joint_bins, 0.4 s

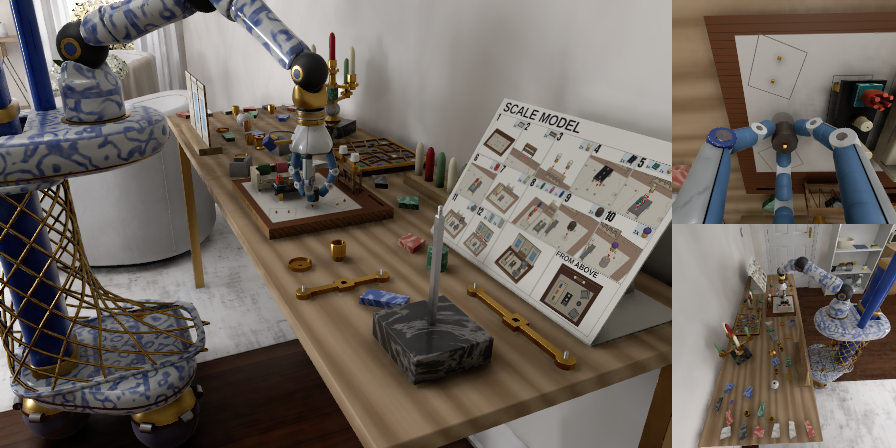R joints 30 63 -32 67 32 57 -123, 455 -446 821, 0 0 -100, 52 86 0, 26, tips 0 -20 146, 18 10 147, -19 11 146. Torso joints 537. Base. Camera 70 -1481 1231, 36 84 -40, 92 -39 0

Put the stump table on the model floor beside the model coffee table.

129 130 129 128 128 126 127 20 128 128 128 128 128 128 128 128 128 128 128 128 128
